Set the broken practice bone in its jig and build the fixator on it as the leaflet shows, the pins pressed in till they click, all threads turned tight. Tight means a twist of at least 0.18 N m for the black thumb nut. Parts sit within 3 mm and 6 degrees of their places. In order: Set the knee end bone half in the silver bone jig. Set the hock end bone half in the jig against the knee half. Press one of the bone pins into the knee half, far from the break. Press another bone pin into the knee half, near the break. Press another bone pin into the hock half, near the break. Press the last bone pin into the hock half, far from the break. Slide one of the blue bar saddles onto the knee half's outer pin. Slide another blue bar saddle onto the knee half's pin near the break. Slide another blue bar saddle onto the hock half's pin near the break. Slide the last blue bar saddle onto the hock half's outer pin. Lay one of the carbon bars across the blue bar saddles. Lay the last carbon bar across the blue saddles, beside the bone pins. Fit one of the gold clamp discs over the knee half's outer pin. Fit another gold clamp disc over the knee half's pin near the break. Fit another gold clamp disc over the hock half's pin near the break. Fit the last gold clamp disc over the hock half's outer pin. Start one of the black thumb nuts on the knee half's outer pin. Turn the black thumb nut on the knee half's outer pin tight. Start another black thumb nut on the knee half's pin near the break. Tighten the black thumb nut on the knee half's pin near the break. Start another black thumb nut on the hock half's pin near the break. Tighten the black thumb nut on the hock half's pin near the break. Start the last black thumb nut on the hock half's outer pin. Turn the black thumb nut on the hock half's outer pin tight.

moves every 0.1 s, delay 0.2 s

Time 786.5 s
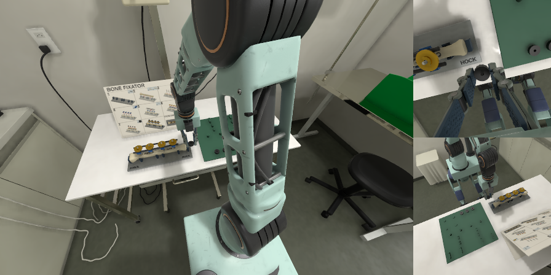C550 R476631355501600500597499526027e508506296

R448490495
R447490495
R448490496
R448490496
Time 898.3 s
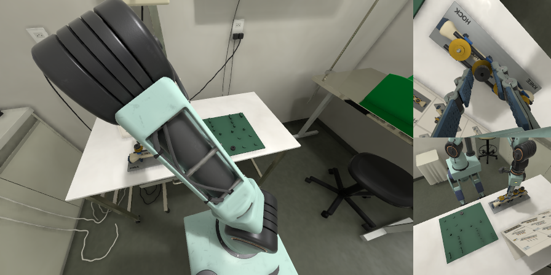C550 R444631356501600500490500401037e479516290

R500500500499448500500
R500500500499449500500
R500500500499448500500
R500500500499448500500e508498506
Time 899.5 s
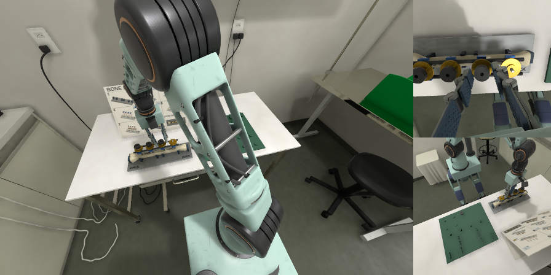C550 R444630356501600500571499570037e492513300

R500500500500448500500
R500500500500448501500
R500500500499448500500
R500500500499449500500e506500506
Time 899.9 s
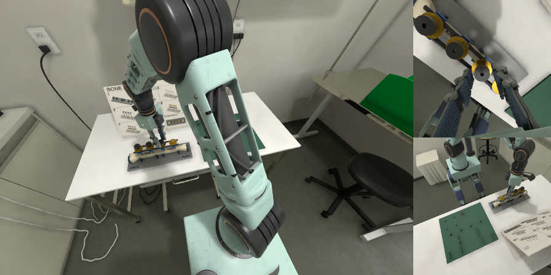C550 R444631356501600500510499599037e496513304

R500500500499448500500
R500500499499447500500
R500500500500448500500
R500500500500448500500
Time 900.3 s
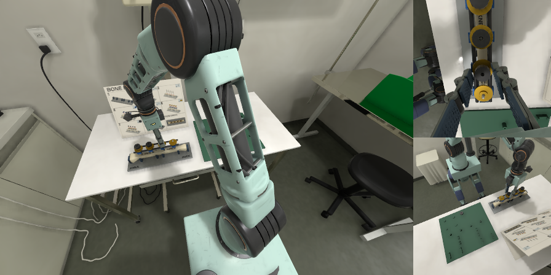C550 R444631356501600500437501578037e499514307

R500500500499448500500
R500500501499448500500
R500500500500448501500
R500500500500448501500
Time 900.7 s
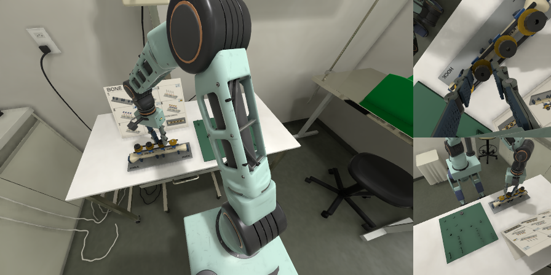C550 R444631356501600500401501511037e503514311

R500500500500452500489
R500500500500470500500
R500500500500489500500
hold
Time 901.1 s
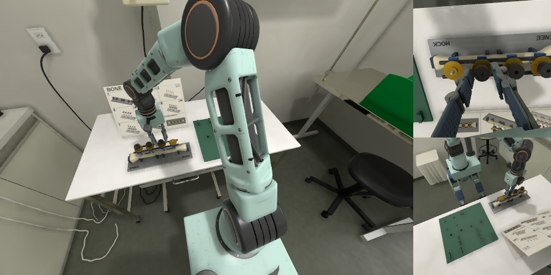C550 R444631356500600500414500448028e507515314

hold
R500500500500522500500
R500500500500544500500
R500500500500551500500
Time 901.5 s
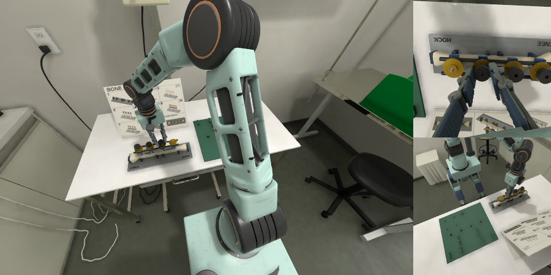C550 R444631356500600500409500458028e506515314

R500500500500551500500e488497488
R500500500500552500500
R500500500501552499500
R500500500501551499500
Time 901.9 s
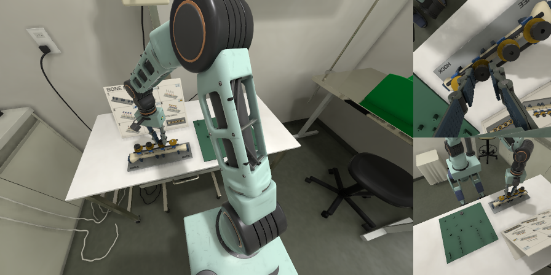C550 R444630356500600499406500534028e502514309

R500500500500552500500
R500500500500552500500
R500500500500552500500
R500500500501552499500
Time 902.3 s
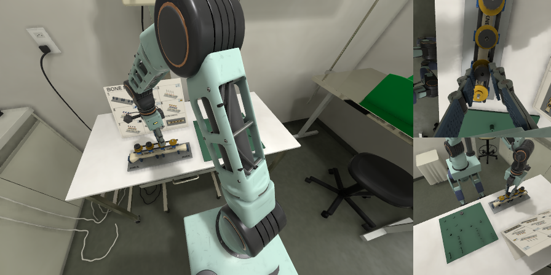C550 R444630356500600500465500594027e498513306

R500500499501552499500
R500500500500552500500
R500500500500549500500
R500500500500538500500
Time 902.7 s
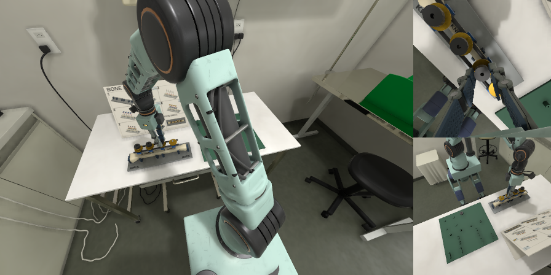C550 R444630356501600500541500591027e494513303

R500500500501525500500
R500500500501518500500
R500500500500517500500
R500500500500517500500
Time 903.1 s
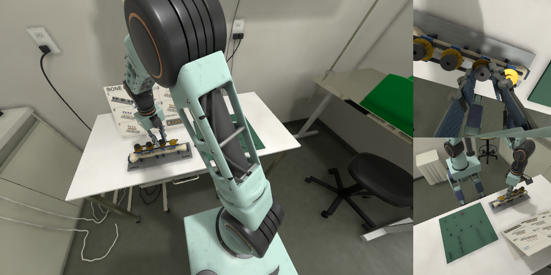C550 R444630356501600500570499571027e492513301

R500500500500519500500
R500500500500532500500
R500500500501545500500
R500500500501551500500
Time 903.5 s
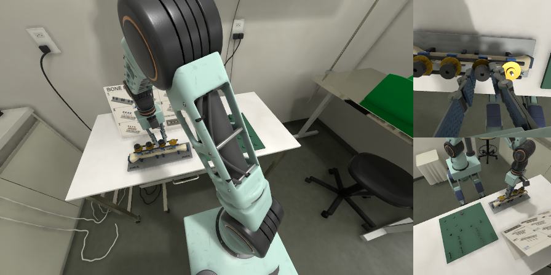C550 R444631356501600500590499543027e490514300

R500500500501550500500
R500500500500538500500
R500500500500524500500
R500500500500518500500
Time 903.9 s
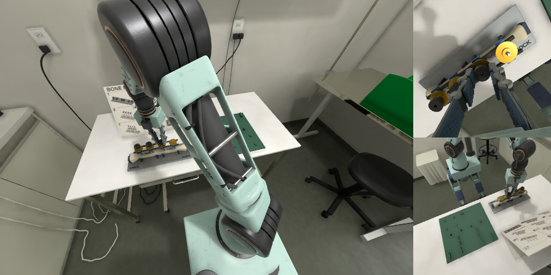C550 R444631356501600500597499476027e487514297

R500500500500517500500
R500500500500517500500e494501495
R500500500501519500500
R500500499501531500500
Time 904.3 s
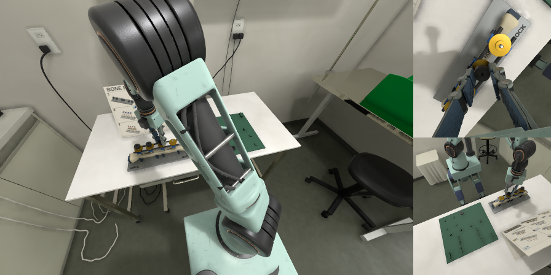C550 R444631356501600499587499451027e485514295

R500500500500544500500
R500500500500551500500
R500500500501551499500
R500500500501552499500
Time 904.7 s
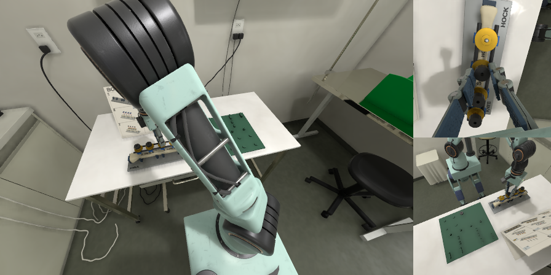C550 R444631356500600499544499410027e482515292

R500500500501549500500
R500500500501538500500
R500500500500525500500
R500500500500518500500
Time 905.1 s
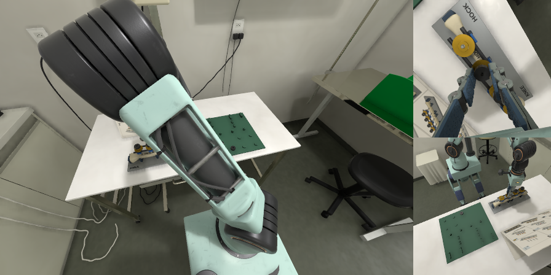C550 R444631356501600500477500403027e478517289

R500500500500516500500
R500500500501517500500
R500500500501520500500
R500500500500531500500
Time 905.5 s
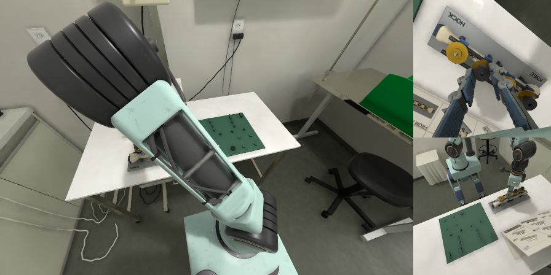C550 R444631356501600499451500413027e476518287

R500500500500541500500
R500500500501530500500
R500500500501512500509
hold
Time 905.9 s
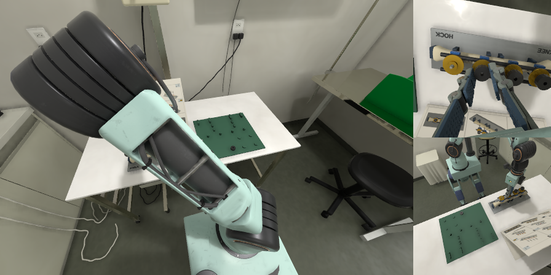C550 R444631356500600500417500444027e473519285

hold
hold
hold
hold
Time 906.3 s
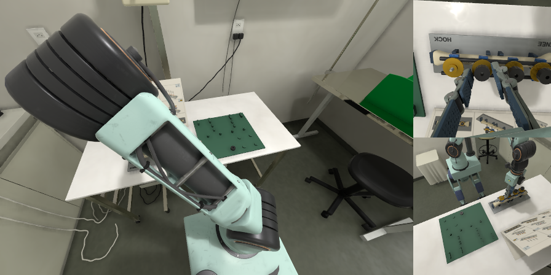C550 R444631356500600500416500446036e473519285

R500500500500501500500
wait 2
R500500500499478500500
R500500500499456500500
R500500500499448500500
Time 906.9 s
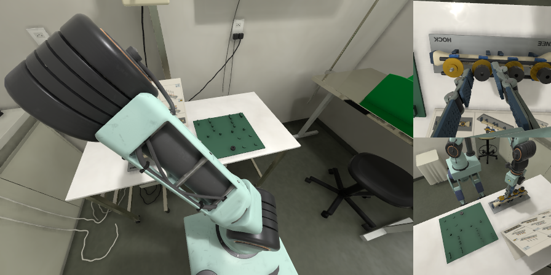C550 R444631356501600499423500437037e474519286

R500500499500448500500
R500500500500449500500
R500500500499448500500
R500500500499448500500e508497508
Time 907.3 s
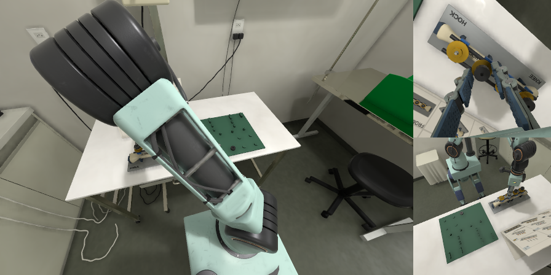C550 R444631356501600500490500400037e479516290

R500500500499447500500
R500500500499448500500
R500500500499448500500
R500500500499449500500
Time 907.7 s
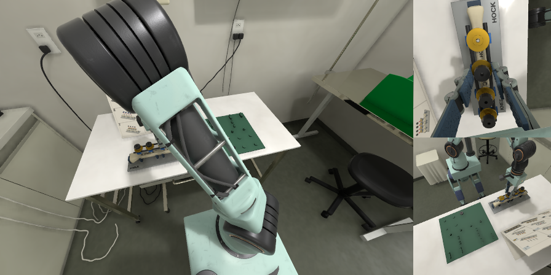C550 R444631356501600500556499417037e483515294

R500500500500448500500
R500500500500449500500
R500500499499448500500
R500500500499448500500
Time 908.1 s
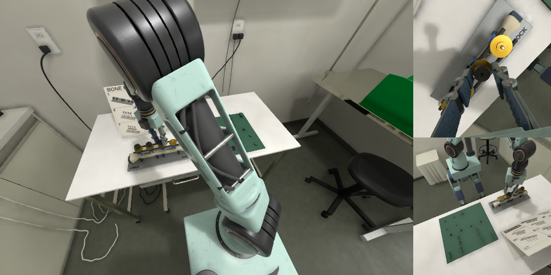C550 R444631356501600500598499480037e488514297

R500500501499449500500
R500500500499448500500
R500500500499448500500
R501500500500448500500
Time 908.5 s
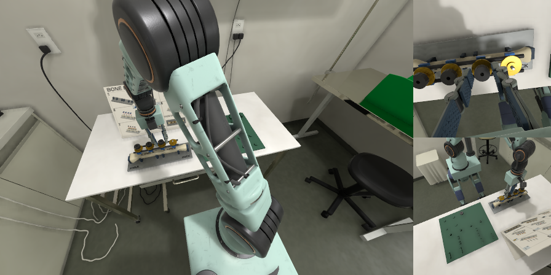C550 R444631356501600500578499563037e492513301

R500500500500449500500e507500504
R500500500499448500500
R499499500499447500500
R500500500500447500500
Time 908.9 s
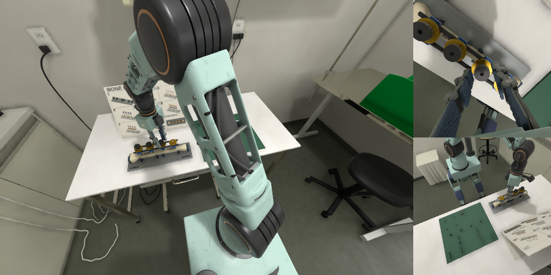C550 R444631356501600500521500598036e495513304

R500500500500448500500
R500500500499449500500
R500500500499448500500
R500500500500449500500
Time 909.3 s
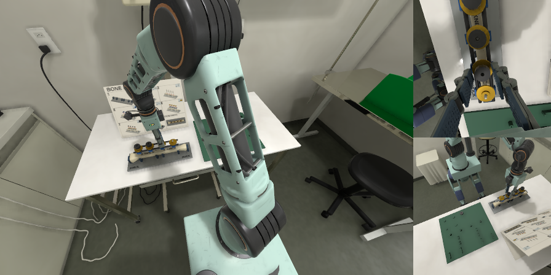C550 R444631356501600500445500583037e499514307

R500500500500449500500
R500500500499448500500
R500500500499448500500
R500500500500448500500e507502507
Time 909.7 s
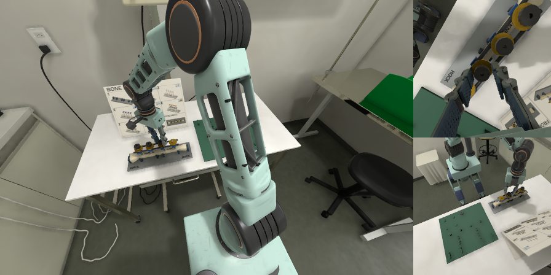C550 R444631356501600500402501521037e503515311

R500500499500452500464
R500501500499469500500
R501501500499489500500
R500500500
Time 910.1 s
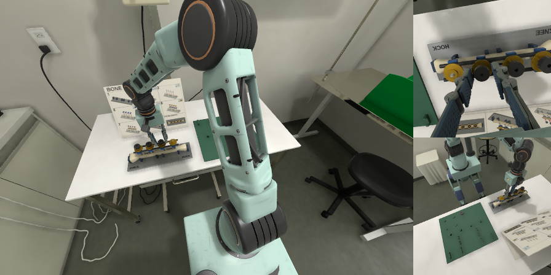C550 R444631356501600500413501451031e506516315

hold
R500500500500500500500
hold
R500500500500504500500
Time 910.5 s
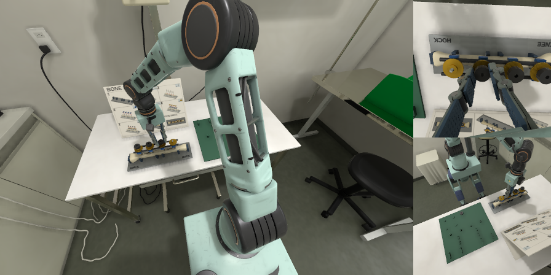C550 R444631356501600499415500447026e506516315

R500500500501523500500
R500500500501543500500
R500500500500552500500
R500500500500554500500
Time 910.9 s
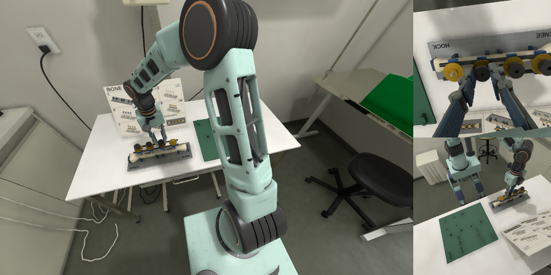C550 R444631356500600500403500477026e505515313

R499500500501554500500
R500500500501555499500
R500500500500555499500
R500500500500555500500
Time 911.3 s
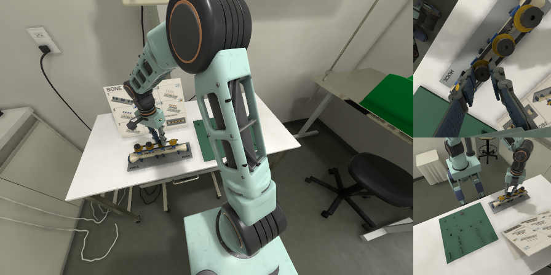C550 R444631356500600500417500555026e501514309

R500500500500554500500
R500500500500554500500
R500500500500555500500
R500500500500554500500
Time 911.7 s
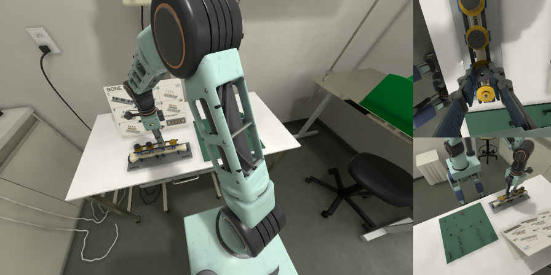C550 R444631356500600500484500599026e497513305

R500500500500555500500
R500500500500555499500e487501490
R500500500500555500500
R500500500501554500500
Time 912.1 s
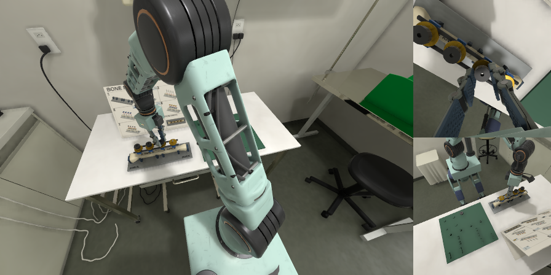C550 R444631356501600500561500579026e492513301

R501500500501554500500
R500500500500554500500
R500500500500555500500
R500500500500551500500
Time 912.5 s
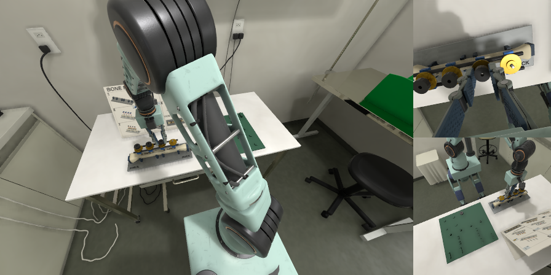C550 R444631356501600500600499499026e488514298

R500500500501531500500
R500500500501512500500
hold
hold
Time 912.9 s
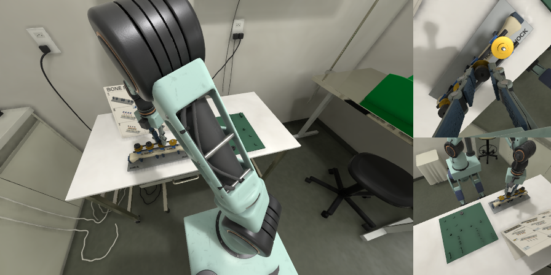C550 R444631356501600500593499462026e486514296

R500500500500493500500
R500500500500487500500
R500500500500489500500
R500500500500495500512
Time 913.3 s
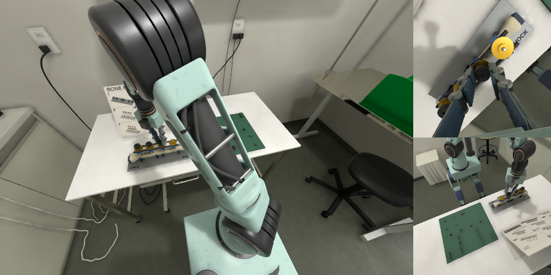C550 R444631356501600500596499471026e487514296

hold
hold
hold
hold
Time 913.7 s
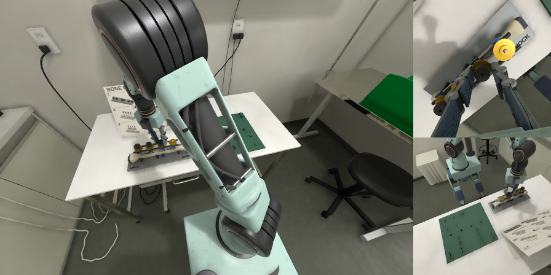C550 R444631356501600500597499475038e487514296

hold
R503486501
R507474501
R519475502500499500500
R531487503500497500500
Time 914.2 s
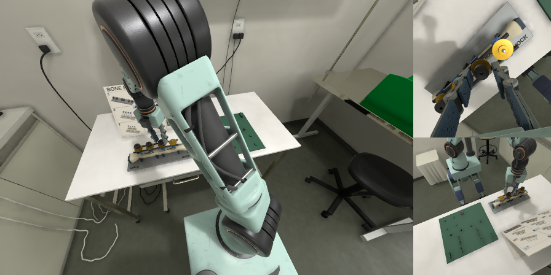C550 R445625356501600500597499476039e490512295

R537499504499494500500
R539508504499492500500
R543514505500491499500
R549515505500492499500
